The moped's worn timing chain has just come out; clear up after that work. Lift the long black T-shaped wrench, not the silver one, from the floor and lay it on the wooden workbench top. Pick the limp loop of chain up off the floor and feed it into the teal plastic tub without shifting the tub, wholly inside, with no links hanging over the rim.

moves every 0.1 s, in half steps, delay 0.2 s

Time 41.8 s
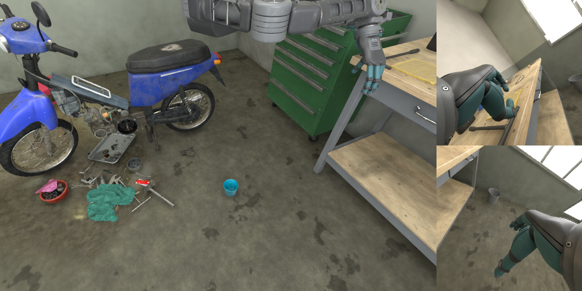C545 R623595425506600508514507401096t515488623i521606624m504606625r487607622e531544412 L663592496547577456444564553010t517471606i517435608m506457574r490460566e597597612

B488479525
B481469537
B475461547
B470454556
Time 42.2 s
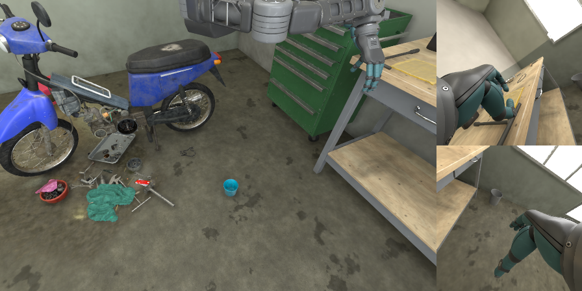C545 R622594429505600508519507402096t515488623i521606624m504606625r487607622e530544411 L657592502549577459441564549010t517471606i517435608m506457574r490460566e584597615

B465449563
B459446569
B454445572
B450446573
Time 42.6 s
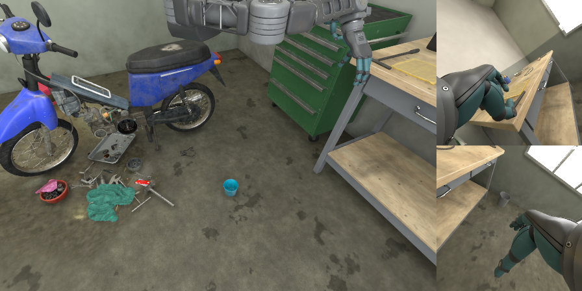C545 R615594441504600509536507407096t515488623i521606624m504606625r487607622e528544408 L637592520555577468434564539010t517471606i517435608m506457574r490460566e546597618

B448450572
B448455569
B451461564
B455467558
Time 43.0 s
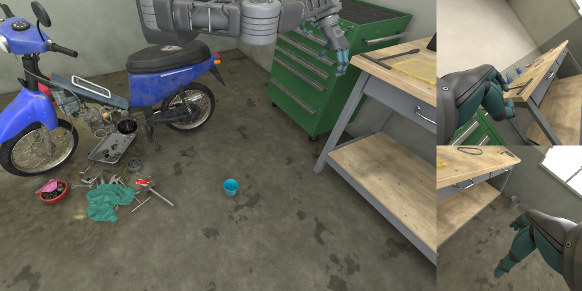C545 R600595458502600510553507416096t515488623i521606624m504606625r487607622e522544409 L606592540560577479427564525010t517471606i517435608m506457574r490460566e498597618

B460474549
B468481539
B477488528
B487493516
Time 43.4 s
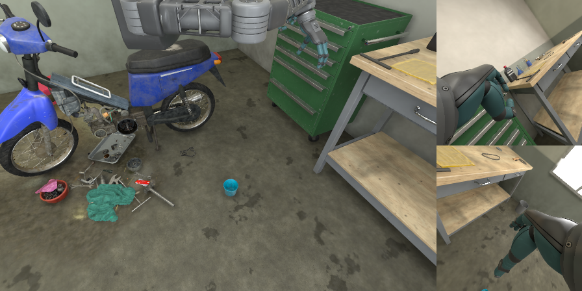C545 R586595472500600510565507424096t515488623i521606624m504606625r487607622e516544412 L581592553563577488424564514010t517471606i517435608m506457574r490460566e463597615

hold
hold
hold
hold
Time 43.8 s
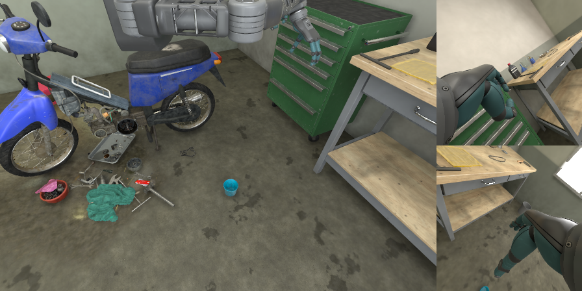C545 R584594474500600510567507426096t515488623i521606624m504606625r487607622e515544412 L576592556563577490424564512010t517471606i517435608m506457574r490460566e456597615

hold
hold
hold
hold
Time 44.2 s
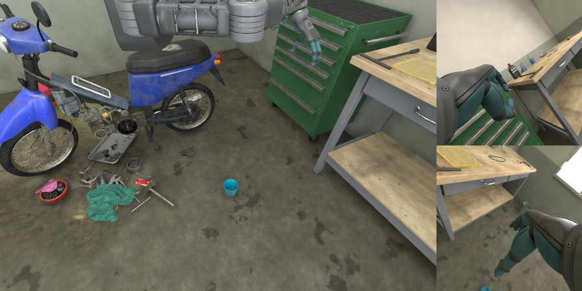C545 R584595474500600510567507426096t515488623i521606624m504606625r487607622e515544412 L576592556563577490424564512010t517471606i517435608m506457574r490460566e456597615

L484524499500498502500t500497500i500504500
L468550496500498504500t501497499i501505498r500500499
L452576494500496506500t500497500i500503500r501500500
L444588493500494508500t501496498i501505498m500500499r500500499
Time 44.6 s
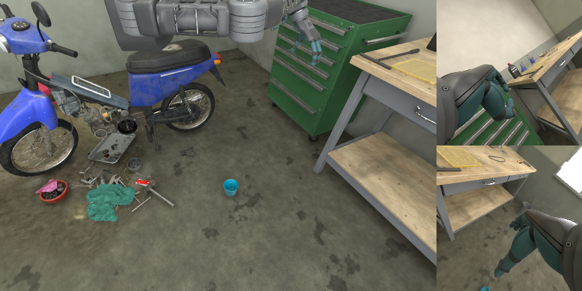C545 R584594475500599510567507426096t515488623i521606624m504606625r487607622e515544412 L574596556562578491423563511007t517469606i518438608m506457574r490460566e453598614

L440596493500494508500t500500501i500500501m500500501r500500501
L438598493502494508500t500498499i500504498m500500499r500500499
L436598493502494508500t500502501i500498501m500500501r500500501e425526474
L436598493502494508500e425522470
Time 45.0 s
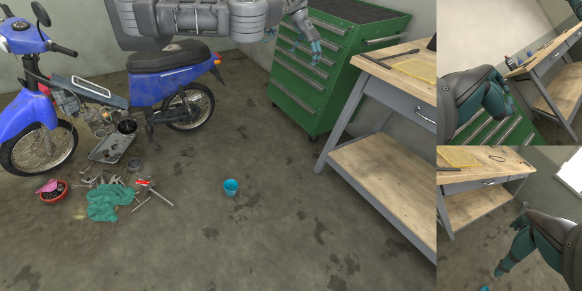C545 R584594474500599510567507426096t515488623i521606624m504606625r487607622e515544412 L562615555559581493420559508003t518467606i518440607m506457574r490460566e439605610

L438600493500494508500e426522466
L438600493500494508500e426522458
L438600493500494510500
L436598493502494510500
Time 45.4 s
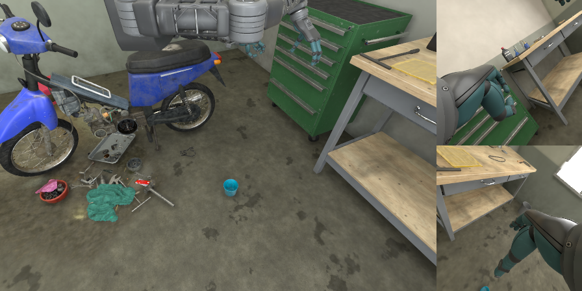C545 R584595474500599510567507426096t515488623i521606624m504606625r487607622e515544412 L549635553554584496416555505005t518468606i518439608m506457574r490460566e424609603

L436598493502496508500
L436600493502496508500
L436598495502496510500
L434596497502496510500
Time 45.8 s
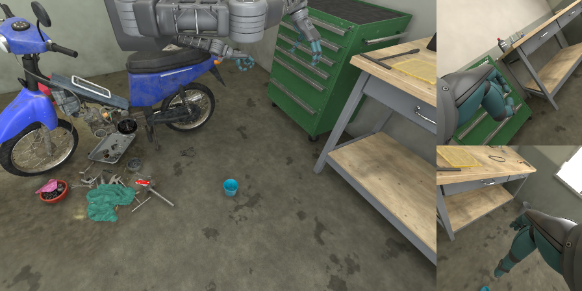C545 R584594474500599510567507426096t515488623i521606624m504606625r487607622e515544412 L536655552549587498413549503006t518468606i518439608m506457574r490460566e410612593

L434594499499498512500e452496458
L432596499501500512500e458494460
L432594499501502512500e462494460
L430594499501502512500e464496456
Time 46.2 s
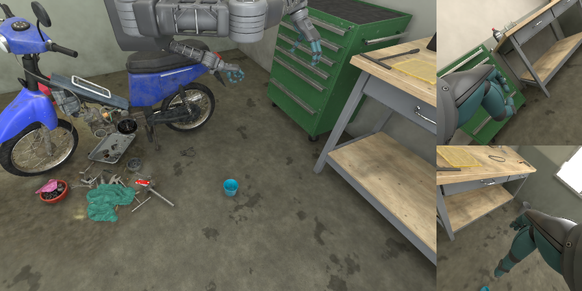C545 R584594474500599510567507426096t515488623i521606624m504606625r487607622e515544412 L522674552542591499409542502006t518468606i518439608m506457574r490460566e399612583

L428592499501502514500
L428592503503502514500
L428590505503504514500
L426590502501506516500
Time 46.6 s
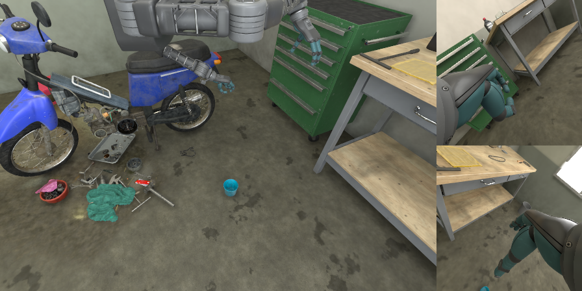C545 R584595474500599510567507426096t515488623i521606624m504606625r487607622e515544412 L508693552534594500406534504006t518468606i518439608m506457574r490460566e393611574

L426588504501506516500
L426586506503508516500
L424586504503508518500
L422586504503510518500
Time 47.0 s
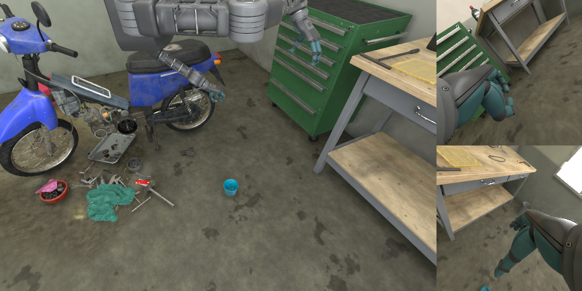C545 R584594475500599510567507426096t515488623i521606624m504606625r487607622e515544412 L492711553524597500403524508006t518468606i518439608m506457574r490460566e390611567

L422586508503510518500
L422584508501510518500
L424584508501512520500
L422584508503512520500
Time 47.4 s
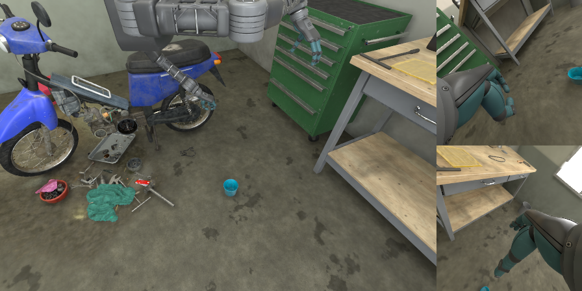C545 R584594474500600510567507426096t515488623i521606624m504606625r487607622e515544412 L476728554512599501402512515006t518468606i518439608m506457574r490460566e392613564

L422584508503512520500
L422584504503510518500
L424584508503510518500e545528470
L426580506503510518500e555530471
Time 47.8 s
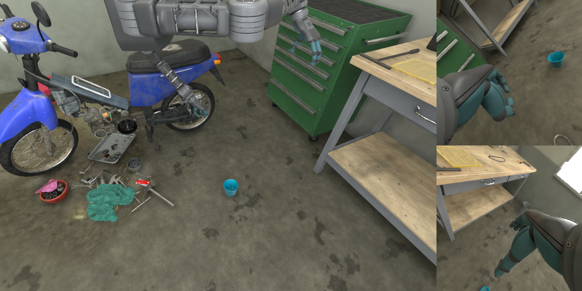C545 R584595474500600510567507426096t515488623i521606624m504606625r487607622e515544412 L460745556499600502403498523006t518468606i518439608m506457574r490460566e397616562

L436570507503510516500e559528481
L448556505501508514500e559524489
L468534502e538516496
Le516506501
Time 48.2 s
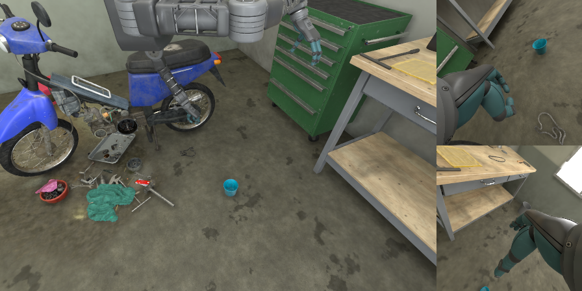C545 R584595474500600510567507426096t515488623i521606624m504606625r487607622e515544412 L446759557489599504405488530006t518468606i518439608m506457574r490460566e409622557

L498502500
hold
hold
hold
hold
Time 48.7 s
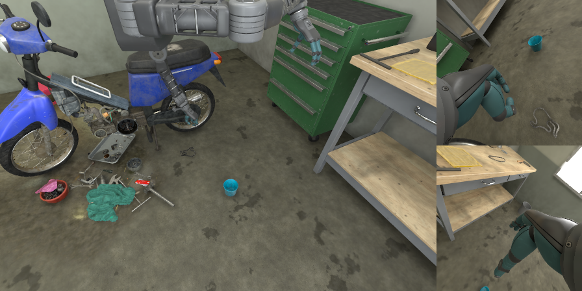C545 R584594474500600510567507426096t515488623i521606624m504606625r487607622e515544412 L444761557487599504406486530006t518468606i518439608m506457574r490460566e411623557

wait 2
R500502500 L502502500
R500508500e500508500 L502508500e500508500
R500516500e500516500 L502516500e498516500
R500526500e500526500 L498524500e496526502
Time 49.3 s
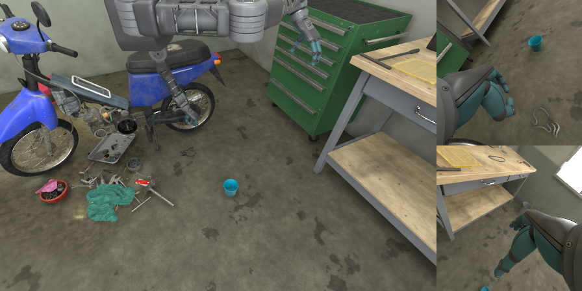C545 R584595474500599510567507426096t515488623i521606624m504606625r487607622e515544412 L445761557487599504406486530006t518468606i518439608m506457574r490460566e411623557

R500532500e500534500 L498532500e498532502
R500542500e500542500 L500542500e502542500
R500548500e500546500 L502550500e510550498
R500556500e500550500 L500558500e522554497
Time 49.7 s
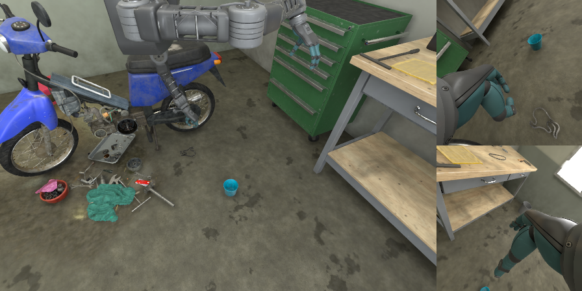C545 R584600474500599510567507426096t515488623i521606624m504606625r487607622e515551412 L445766557487599504406486530006t518468606i518439608m506457574r490460566e411630557

R500554500e500550500 L498554500e516552497
R500552500e500548500 L500552500e510550498
R500546500e500546500 L498546500e498546500
R500546500e500546500 L498546500e498546500
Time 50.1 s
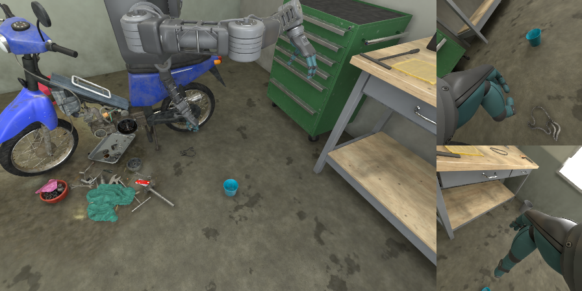C545 R584611474500600510567507426096t515488623i521606624m504606625r487607622e515561412 L445777557487599504406487530006t518468606i518439608m506457574r490460566e414640557

R500544500e500546500 L498544500e498544500
R500542500e500544500 L500544500e498544500
R500544500e500546500 L502546500e500544500
R500546500e500546500 L500548500e502546500
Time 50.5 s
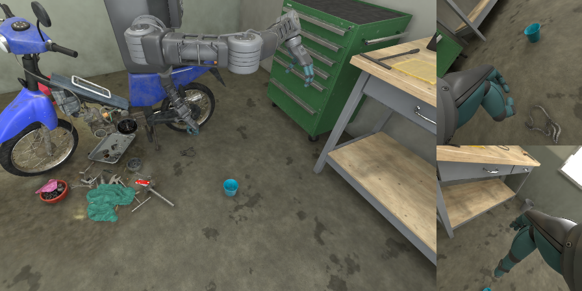C545 R584620474500599510567507426096t515488623i521606624m504606625r487607622e515570412 L444786557487599504406486530006t518468606i518439608m506457574r490460566e414649557

R500546500e500546500 L500546500e498546500
R500546500e500546500 L500546500e500546500
R500546500e500546500 L500544500e496544500
R500548500e500546500 L500546500e502546500
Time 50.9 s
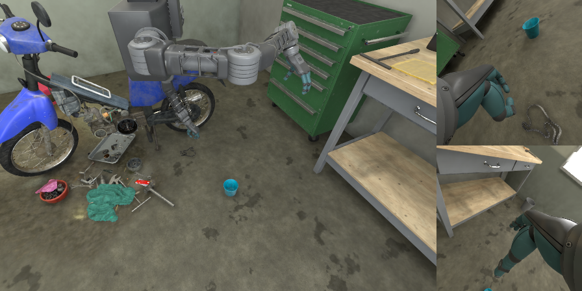C545 R584630474500599510567507426096t515488623i521606624m504606625r487607622e515579412 L445796557487599504406487530006t518468606i518439608m506457574r490460566e414658557

R500544500e500544500 L500544500e498544500
R500546500e500546500 L500546500e504546500
R500542500e500544500 L500544500e498544500
R500546500e500546500 L500546500e500546500
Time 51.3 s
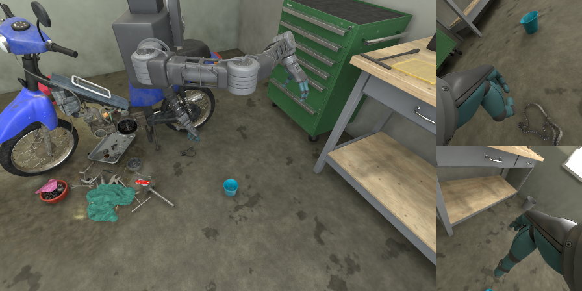C545 R584639474500600510567507426096t515488623i521606624m504606625r487607622e515588412 L445805557487599504406487530006t518468606i518439608m506457574r490460566e415667557

R500544500e500546500 L500546500e498546500
R500546500e500546500 L500546500e498546500
R500546500e500546500 L500546500e500546500
R500546500e500546500 L500544500e498544500
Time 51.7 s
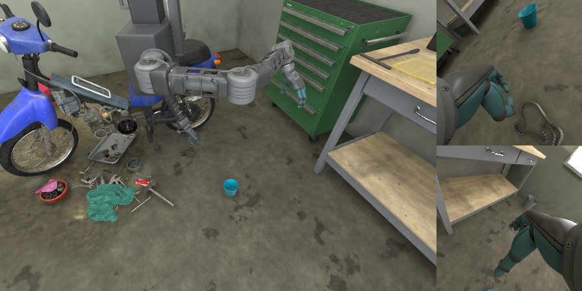C545 R584648474500599510567507426096t515488623i521606624m504606625r487607622e515598412 L445814557487599504406486530006t518468606i518439608m506457574r490460566e414677557

R500546500e500546500 L500544500e500544500
R500542500e500544500 L500544500e498544500
R500546500e500544500 L500546500e502546500
R500544500e500544500 L500546500e500546500
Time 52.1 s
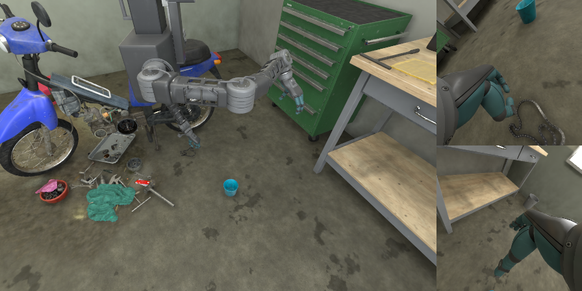C545 R584657474500599510567507426096t515488623i521606624m504606625r487607622e515607412 L445823557487599504406486530006t518468606i518439608m506457574r490460566e414686557

R500544500e500544500 L500544500e494544500
R500536500e500544500 L500538500e480540503
R500530500e500538500 L498530500e474534505
R498520500e500526500 L498520500e482522503
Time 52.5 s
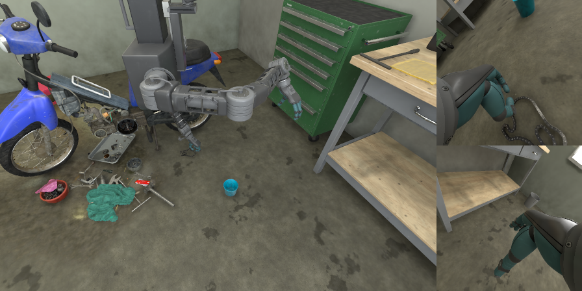C545 R584666474500599510567507426096t515488623i521606624m504606625r487607622e515616412 L445832557487599504406486530006t518468606i518439608m506457574r490460566e413695557

R500512500 L500510500e496512500
hold
hold
hold
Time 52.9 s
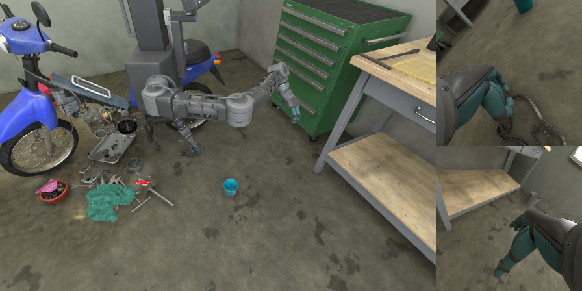C545 R584669474500599510567507426096t515488623i521606624m504606625r487607622e515619412 L444835557487599504406486530006t518468606i518439608m506457574r490460566e411698557

hold
hold
L498510496502508502500
L498520494502514504500
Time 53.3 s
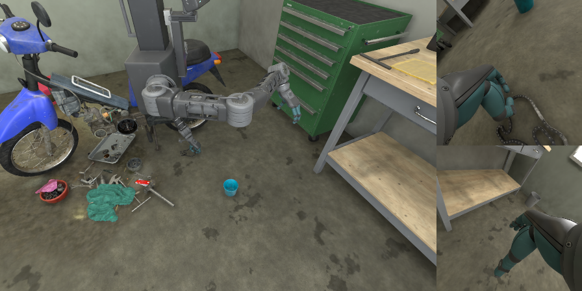C545 R584669474500599510567507426096t515488623i521606624m504606625r487607622e515619412 L445835557487599504406486530006t518468606i518439608m506457574r490460566e411698557

L500526498502512504500
L502524500500506502500
L500514498
hold
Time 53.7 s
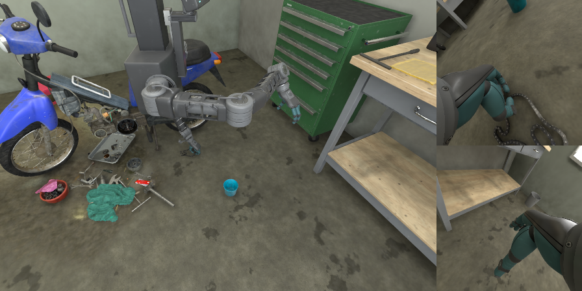C545 R584669474500600510567507426096t515488623i521606624m504606625r487607622e515619412 L444839556485599506408484536006t518468606i518439608m506457574r490460566e420700558

hold
hold
hold
L504502500
